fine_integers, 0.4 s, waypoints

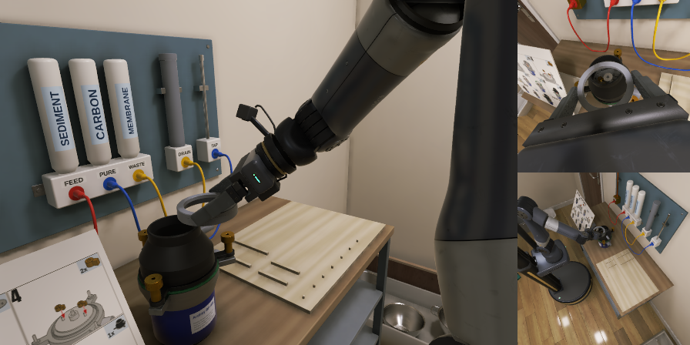R 480 -100 257, 69 44 -57, 55 -84 0, 98. Base. Camera 102 226 457, 61 -74 -29, -78 -63 -4
48014,-9971,25669,-24720,-7362,-12870,9849,0,0,0

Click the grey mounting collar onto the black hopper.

48213,-9857,25291,-24722,-7361,-12886,8907,0,-5,0
